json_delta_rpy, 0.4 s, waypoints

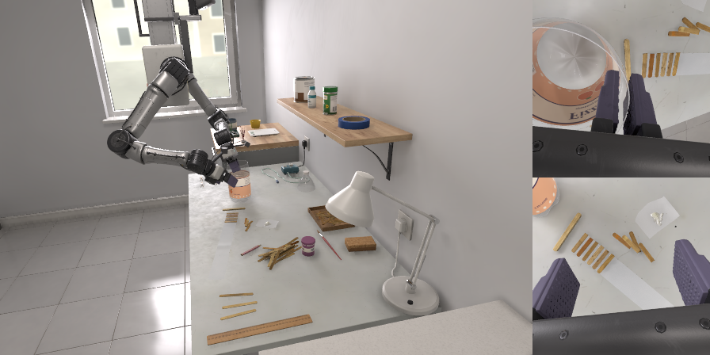R 204 -459 229, 64 31 -70, 53 -84 12, 94. L 275 -228 192, 28 -31 -91, -38 -91 20, 9. Base. Camera 99 -1850 791, 18 91 -37, 98 -21 -4

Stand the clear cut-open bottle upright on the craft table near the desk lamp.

{"right": {"position": {"x": 0.1, "y": 0.0, "z": 0.1}}, "left": {"position": {"x": -13.5, "y": -5.6, "z": 58.0}, "rotation": {"roll": -0.1, "pitch": 0.0, "yaw": -11.2}, "grip": 0.08}, "base": {"forward": 0.0, "left": 0.2, "turn_left": 0.0}}
